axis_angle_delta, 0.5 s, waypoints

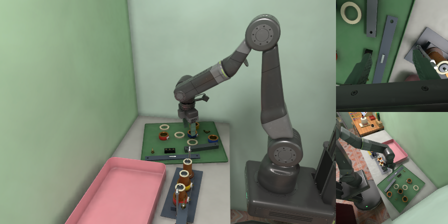R 442 -136 183, -7 -5 -100, -57 82 0, 67. Base. Camera 313 817 795, 21 -86 -48, -97 -22 -3

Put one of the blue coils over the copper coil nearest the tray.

position: 1.0 -18.3 -6.8; rotation: 0.27 -0.41 -0.87 8.2
base: 0.0 0.0 0.0
